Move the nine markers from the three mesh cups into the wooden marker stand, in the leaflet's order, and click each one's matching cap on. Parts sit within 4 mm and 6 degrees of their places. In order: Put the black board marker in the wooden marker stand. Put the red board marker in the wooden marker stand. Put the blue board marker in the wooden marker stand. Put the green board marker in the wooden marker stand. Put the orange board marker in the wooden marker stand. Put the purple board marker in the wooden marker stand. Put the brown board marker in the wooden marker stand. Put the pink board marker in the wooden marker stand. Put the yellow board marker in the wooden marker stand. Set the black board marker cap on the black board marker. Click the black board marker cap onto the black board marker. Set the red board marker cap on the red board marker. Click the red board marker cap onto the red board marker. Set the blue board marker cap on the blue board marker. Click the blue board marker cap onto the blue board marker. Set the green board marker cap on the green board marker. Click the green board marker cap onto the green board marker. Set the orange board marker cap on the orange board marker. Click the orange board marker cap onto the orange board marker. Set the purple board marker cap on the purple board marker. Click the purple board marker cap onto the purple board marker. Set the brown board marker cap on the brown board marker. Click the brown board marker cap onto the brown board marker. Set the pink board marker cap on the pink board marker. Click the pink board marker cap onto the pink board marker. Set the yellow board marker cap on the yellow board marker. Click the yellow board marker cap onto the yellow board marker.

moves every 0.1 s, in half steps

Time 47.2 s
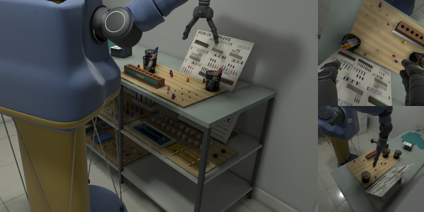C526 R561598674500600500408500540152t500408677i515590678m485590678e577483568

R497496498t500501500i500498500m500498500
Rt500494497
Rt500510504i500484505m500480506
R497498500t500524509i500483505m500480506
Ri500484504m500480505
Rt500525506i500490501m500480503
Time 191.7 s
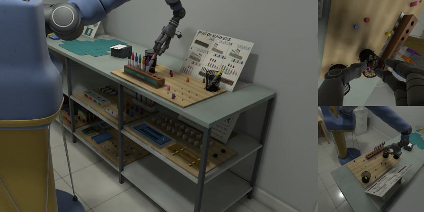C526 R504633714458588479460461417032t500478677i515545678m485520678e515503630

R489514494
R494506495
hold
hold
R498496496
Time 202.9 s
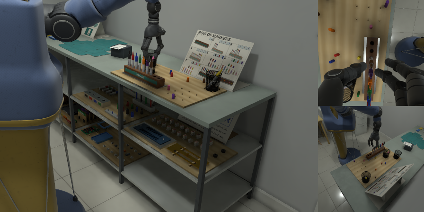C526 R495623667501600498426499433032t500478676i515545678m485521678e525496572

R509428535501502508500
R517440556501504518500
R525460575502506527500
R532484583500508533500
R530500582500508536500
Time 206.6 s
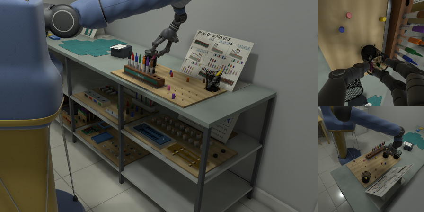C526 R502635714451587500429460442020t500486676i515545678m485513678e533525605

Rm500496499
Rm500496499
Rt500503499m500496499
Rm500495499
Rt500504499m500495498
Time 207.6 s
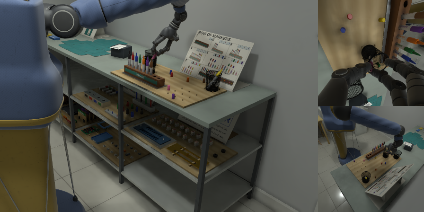C526 R503632714453588500428461442015t500490677i515545678m485510677e532522605

R495436496499500482500
R491420498500498474500
R488408499500498470500
R487402497499500466500
R484402498499500466500
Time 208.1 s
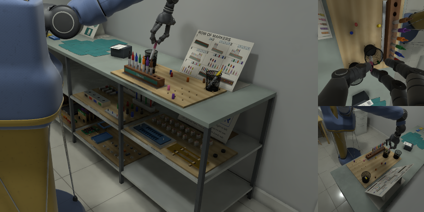C526 R502612713475597500421480442015t500490677i515545678m485510677e524502604

R482406501499500466500
R481414498498500470500
R481432498498500476500
R485450496499500484500e457448510
R492472497501500493500e472468506
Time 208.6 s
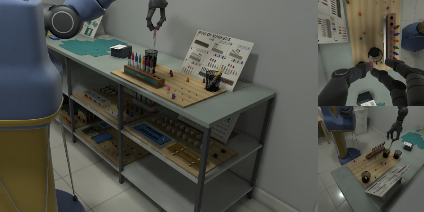C526 R498593713499600500419499442015t500490677i515545678m485510677e510481606

R495488496500500497500e491490505
Re502502507
hold
R499498494
R498500476
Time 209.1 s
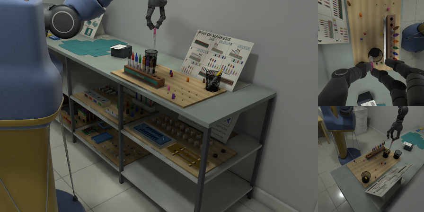C526 R498592713500600499419500442015t500490677i515545678m485510677e509479606

R497502455
R500500442
R500494442e503492454
R498476450e478464460
R497458455e474462462
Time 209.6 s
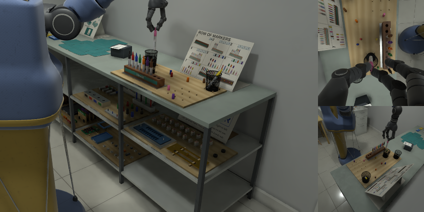C526 R499592701500600500419500442015t500490677i515545678m485510677e510477593

R497458439498498499500
R502470416
R503480398
R502488393497500500500
R500504396496500499500
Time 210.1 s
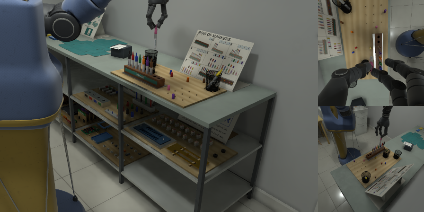C526 R500584678501600500419501441015t500490677i515545678m485510677e510475570

R500520402
R500542419
R499560439497500498500
R499582466
R498594486e532540520
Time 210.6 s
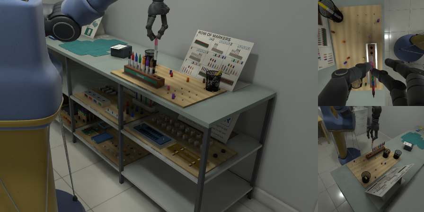C526 R500598660502600498419501441015t500490677i515545678m485510677e515482557

R498590496498498499500
R497578498
R497556498
R497536498
R497516498
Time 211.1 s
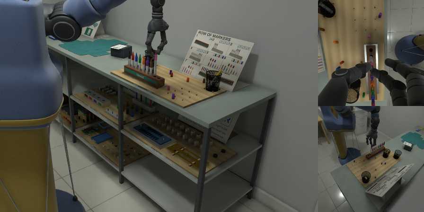C526 R500617660502600497420500440015t500490677i515545678m485510677e521490562

R497502498500500500500
hold
hold
R498500499
R498502499
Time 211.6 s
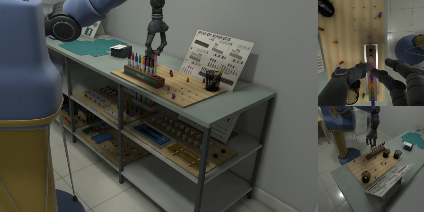C526 R500618660502600497420500440015t500490677i515545678m485510677e521491563

R497506498
R498508496
R498510496
R498512499
R498516499
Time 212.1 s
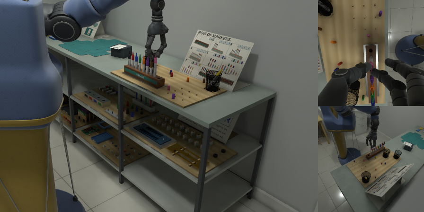C526 R500621660502600497420500440015t500490677i515545678m485510677e522493564

R497520498
R497524498
R498524499
R498520499
R497516498
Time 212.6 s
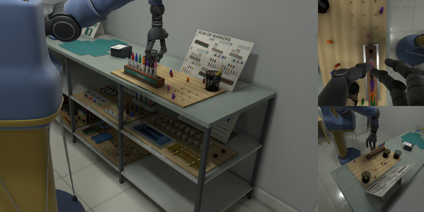C526 R500627660502600497420500440015t500490677i515545678m485510677e525496566

R497508498
hold
hold
hold
Rt500497499m500503500
hold
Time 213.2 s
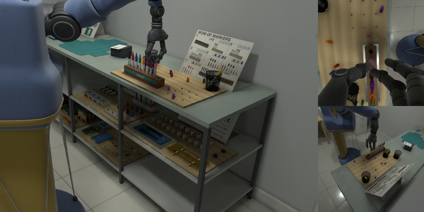C526 R500629660502600497420500440016t500489676i515545678m485510677e525497566

hold
Rt500497499m500503499
Rt500496500m500503500
Rt500495501m500503500
Rt500494501m500504501
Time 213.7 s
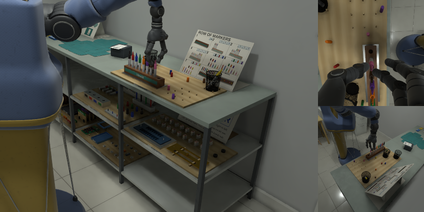C526 R500629660502600497420500440023t500484676i515545678m485514677e525497566

Rt500495501m500504501
Rt500496501m500504501
Rt500498500m500504500
Rm500503500
hold
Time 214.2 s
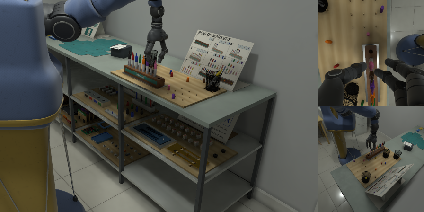C526 R500629660502600497420500440032t500478676i515545678m485520678e525497566

R500494497
R500476497
R503452500500500503500
R516428499499498507500
R532416497500498510500
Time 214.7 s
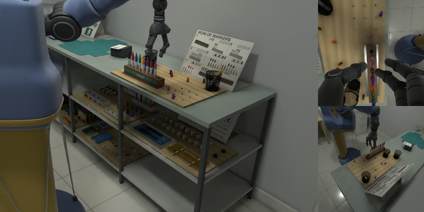C526 R503618660499600497420498440032t500478676i515545678m485521678e522493562

R556420496500498513500
R576434493499498514500
R593454491498498516500
R600472492498496516500
R604488490498496516500
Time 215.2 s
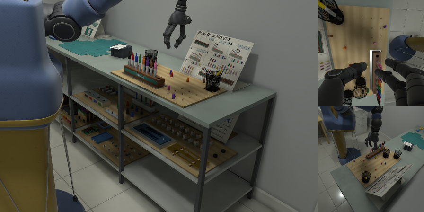C526 R526605658485599496423485438032t500478676i515545678m485521678e518487557

R605496488499496514500
R605504488501498516500
R603510488499498517500
R601516490499496517500
R597518489499496514500
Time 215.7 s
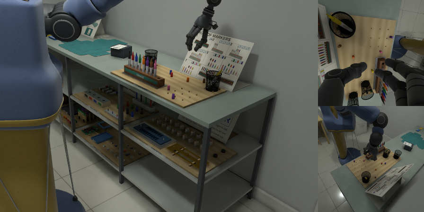C526 R554608657468595494429472435032t500478676i515545678m485521678e520489569

R584516489500498513500
R570516491500498510500e520534576
R563514491501498508500
R555514492499498507500
R546512493501498506500
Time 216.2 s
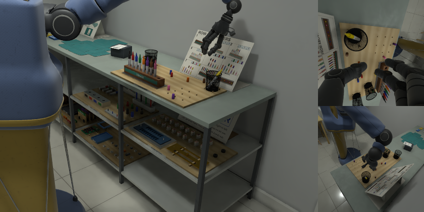C526 R572613655459591493433465434032t500478676i515545678m485521678e523494588

R539510495499498504500
R541510493501500506500
R542512495501500506500
R543516493501498506500e497534589
R543516493499498504500e495536585
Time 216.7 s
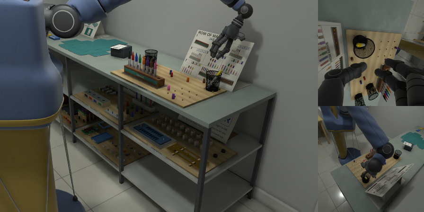C526 R584617654453588492437460433032t500478676i515545678m485521678e522499606

R545516491501500506500e502544572
R547518491501500506500e511556554
R554528489501498506500e520572546
R554538489501498506500e527582531
R534538489502500504500
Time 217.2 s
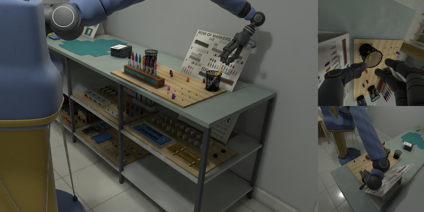C526 R598625653447585491441456433032t500478676i515545678m485521678e523512621

R511532489
R499514494
hold
hold
R497498498500500500500
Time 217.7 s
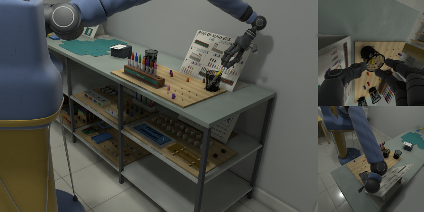C526 R599628652447585492440456433032t500478676i515545678m485521678e525515619

R497498498
hold
hold
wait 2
R496496499
hold
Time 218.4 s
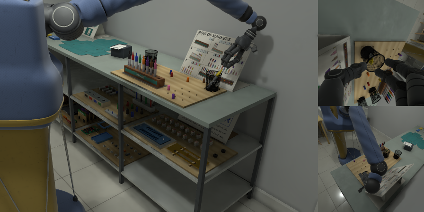C526 R599628652447585492440456433032t500478676i515545678m485521678e525515619

hold
hold
R488508493501500498500
R479520488501502496500
R479522488
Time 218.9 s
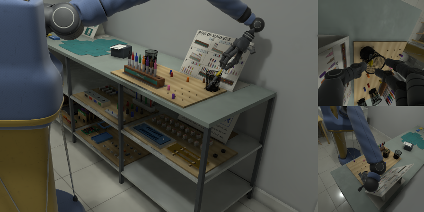C526 R597631651448585492439457433032t500478676i515545678m485521678e526514616

R482518491
R485516496
R487514497
hold
hold
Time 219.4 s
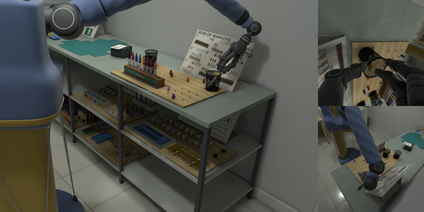C526 R594635650449585492439457433032t500478676i515545678m485521678e527514613

R497496498
hold
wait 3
R500498497
hold
hold
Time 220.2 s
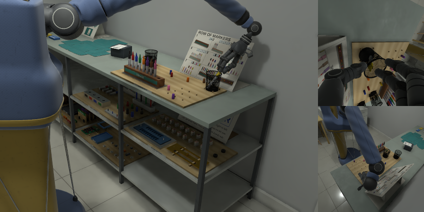C526 R594636650449586492439457433032t500478676i515545678m485521678e527514613

hold
Rt500503501m500497501
hold
hold
Rt500505499m500496499
Rt500505499m500496499
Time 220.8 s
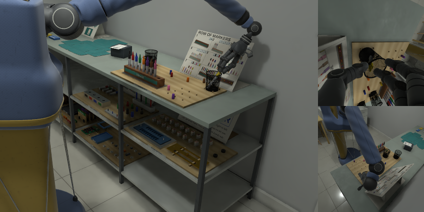C526 R594636650449586492439457433025t500483677i515545678m485517678e527514613

Rt500505499m500496499
Rt500505499m500496499
Rt500505499m500496499
Rm500496499
Rm500496500
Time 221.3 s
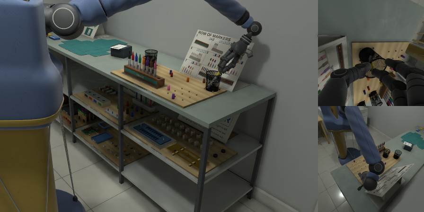C526 R594636650449586492439457433016t500490676i515545678m485512677e527514613

hold
Rm500497500
Rt500501500m500495498
Rm500494497
R497494498t500502500m500495498
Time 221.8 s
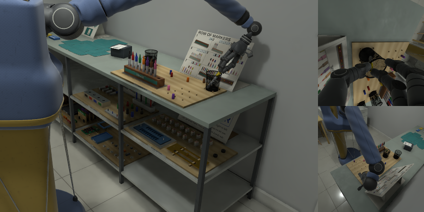C526 R594636650449585492439457433015t500489676i515545678m485509677e527514613

R500482497501500496500t500503500m500495498
R501466498501500493500
R498446499503500487500
R496436499503500482500
R492430497503500477500
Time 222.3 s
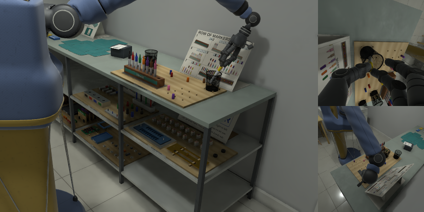C526 R594625650458591494435466433015t500490677i515545678m485509677e524504607

R492430497501500476500
R491426498504500475500
R490420497504500472500
R486414495503500470500
R481412495503500470500e454430444
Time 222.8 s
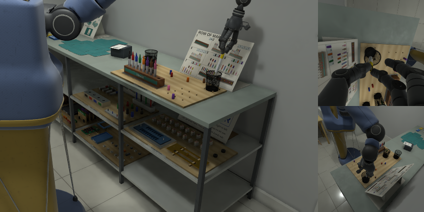C526 R593607650480598498429484432015t500490677i515545678m485509677e516483588

R478416496503500470500e455436447
R480430497502500474500
R482446497502500481500
R490472497
R497488498
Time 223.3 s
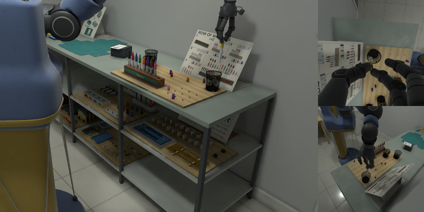C526 R589592650500600500427500432015t500490677i515545678m485509677e505469576

hold
hold
R471500498
R444504500
R418508502500502497500
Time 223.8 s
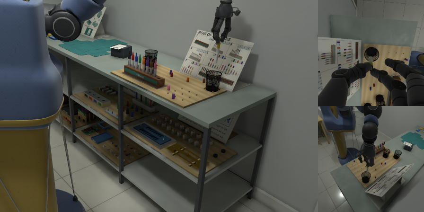C526 R582593650500600500427500432015t500490677i515545678m485509677e504468573

R401512504
R392514505500504500500
R391518504499504502500e515522451
R388520504497506500500e536546444
R390522505497506500500e538550451
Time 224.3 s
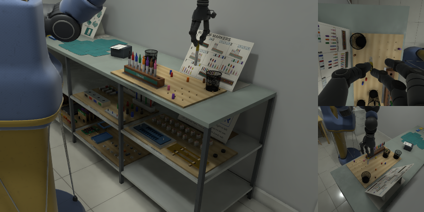C526 R554598651502600499424501435015t500490677i515545678m485509677e504470558

R390520505497504500500e525532471
R387520506497504500500e514516488
R384518506497506500500e510510497
R385520507497506500500e510510503
R390526505e513514510
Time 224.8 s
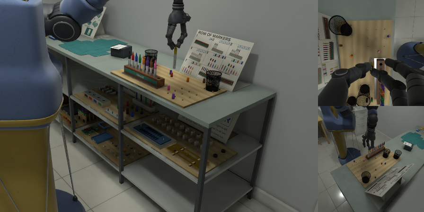C526 R524604652504600497421501439015t500490677i515545678m485509677e507473553

R395532505499504502500
R408540505
R426546504499502502500
R456546501
R480536500
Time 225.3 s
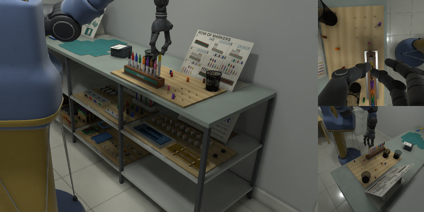C526 R506616653504600496420501440015t500490677i515545678m485509677e512478559

R494518498
hold
R497496498
hold
R498498499
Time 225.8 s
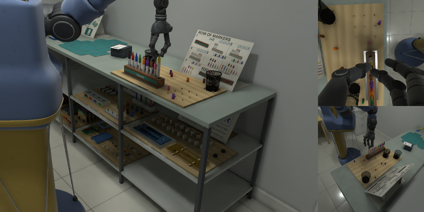C526 R505617653503600496420500440015t500490677i515545678m485509677e513480559

R498500499500500497500
R497500498501500496500
R495500496
R498500496501500498500
R500504497
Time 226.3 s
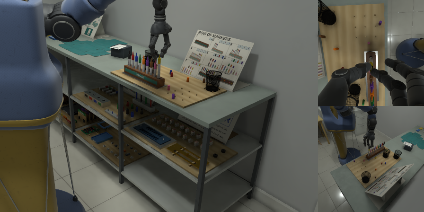C526 R505618653505600496420502440015t500490677i515545678m485509677e513480560

R498508499
R498510499
R498512499
R497516498
R497520498
